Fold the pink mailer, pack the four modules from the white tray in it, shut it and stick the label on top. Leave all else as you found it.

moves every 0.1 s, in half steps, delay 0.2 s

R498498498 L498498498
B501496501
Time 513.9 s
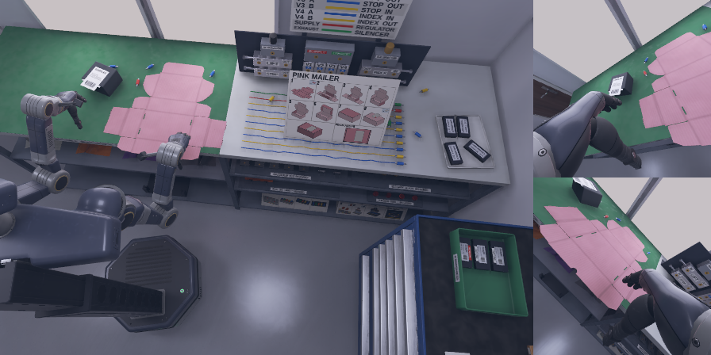C567 R411792401500600500488500599096t515488623i521606624m504606625r487607622l472604602e396806343 L321765431500600500512500401096t515512623i521394624m504394625r487393622l472396602e300778368

B504487504
B508474508
B512462512
B515452515
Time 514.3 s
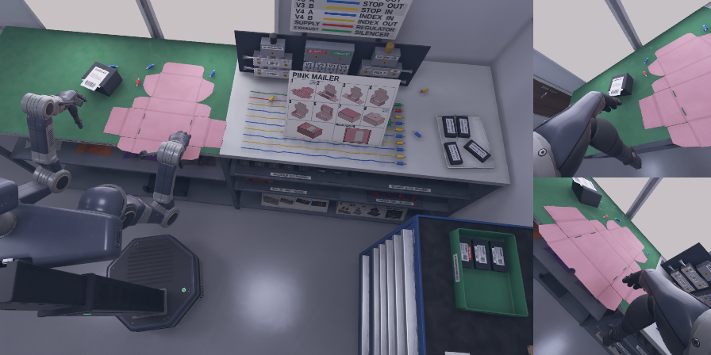C567 R412791402500600500487500599096t515488623i521606624m504606625r487607622l472604602e398806344 L322765432500600500513500401096t515512623i521394624m504394625r487393622l472396602e302778369

B517446516
B518444517
B518445517
B516450516
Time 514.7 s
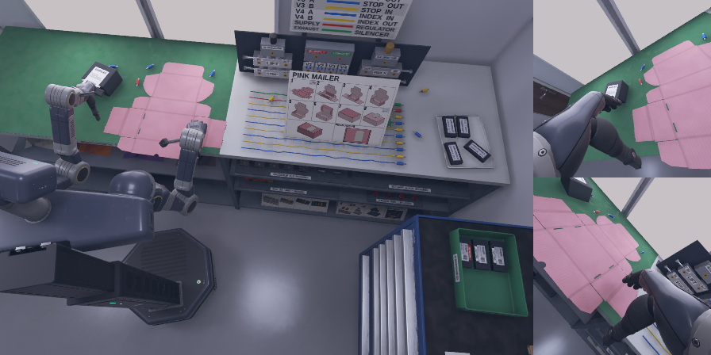C567 R429792416500600500483500599096t515488623i521606624m504606625r487607622l472604602e415806355 L337765441500600500517500401096t515512623i521394624m504394625r487393622l472396602e317778376

B513457513
B510467510
B506479506
hold
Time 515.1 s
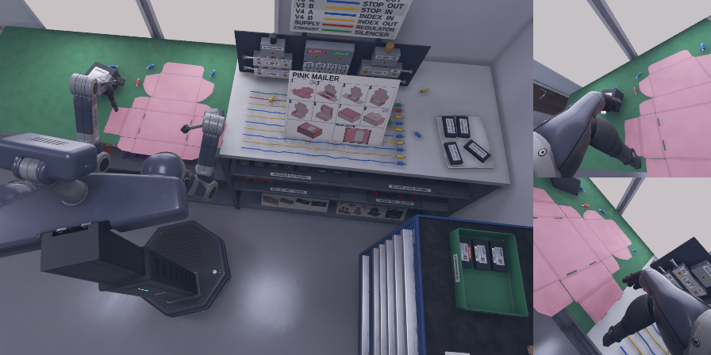C567 R444792429500600499479501598096t515488623i521606624m504606625r487607622l472604602e433806369 L351765451500600500522500402096t515512623i521394624m504394625r487393622l472396602e334778385

hold
hold
hold
hold
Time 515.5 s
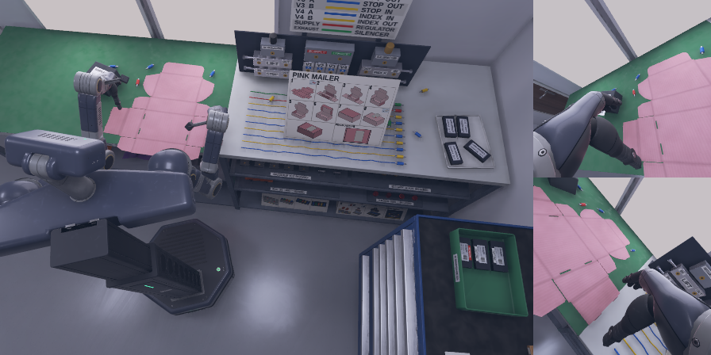C567 R445792431500600500478500598096t515488623i521606624m504606625r487607622l472604602e437806372 L352765452500600500522500403096t515512623i521394624m504394625r487393622l472396602e338778387

hold
hold
hold
hold
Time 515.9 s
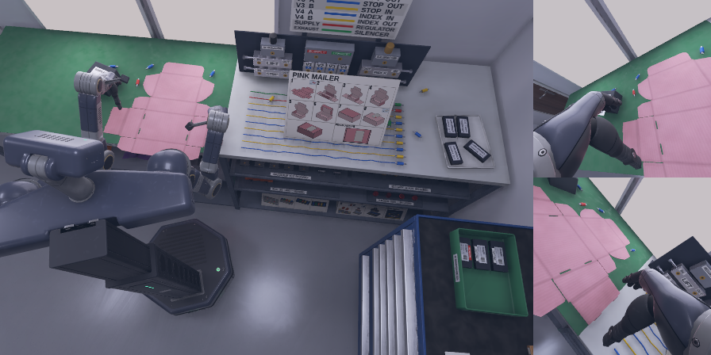C567 R446792431500600499478501598096t515488623i521606624m504606625r487607622l472604602e437806372 L353765452500600500522500403096t515512623i521394624m504394625r487393622l472396602e338778387

L498502498
R500498498e522504500 L500506498e500506500
Re542506497 L500512498e500512502
Re554508499 L500516498e500518502
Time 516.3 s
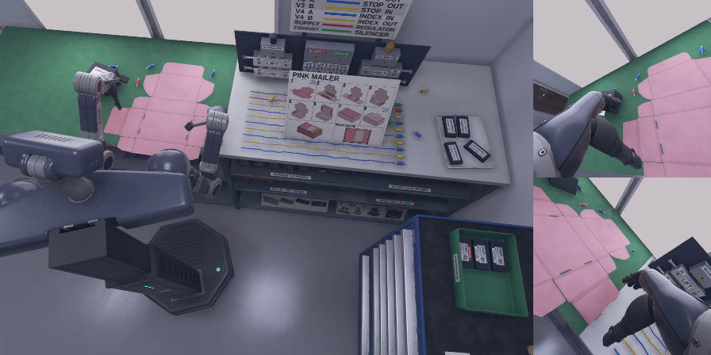C567 R445792431500600500478500598096t515488623i521606624m504606625r487607622l472604602e437806372 L352766452500600500522500403096t515512623i521394624m504394625r487393622l472396602e338778387

R498496498e560508501 L498520498e500522500
Re562506503 L498526496e500526500
Re562504505 L498528496e500530500
Re558504507 L498528498e500530502
